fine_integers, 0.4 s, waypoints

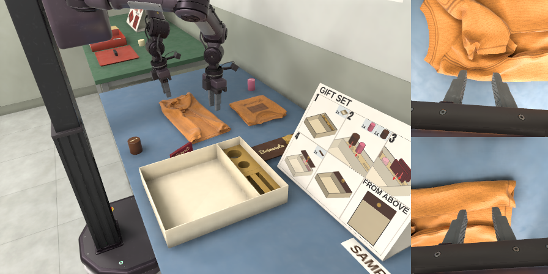R 452 -167 93, -7 0 -100, 11 -99 0, 38. L 321 61 92, 9 0 -100, 1 -100 0, 38. Base. Camera 23 -1278 706, 27 80 -54, 92 -38 -9
45244,-16731,9281,-31338,-1805,1152,3760,32078,6124,9197,-31365,-98,-1364,3805,0,0,0

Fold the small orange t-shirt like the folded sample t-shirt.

45177,-16434,9342,-31380,-1808,1147,3760,32029,6432,9183,-31405,-99,-1374,3805,943,-3489,27
